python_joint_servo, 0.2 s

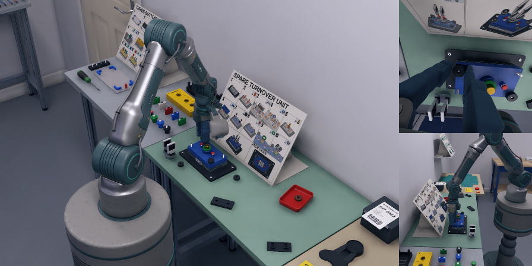R joints -12 40 107 1 33 -144, 545 114 929, -1 0 -100, -41 -91 0, 28. Torso joints 260. Base. Camera -745 -1081 2218, 59 56 -58, 68 -74 -2
arm.servo_j([-0.215, 0.695, 1.875, 0.010, 0.580, -2.513])
arm.gripper.move(0.028)
torso.move(0.260)
base.move(0.000, 0.000, 0.000)

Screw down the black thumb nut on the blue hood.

arm.servo_j([-0.218, 0.706, 1.859, -0.006, 0.577, -2.895])
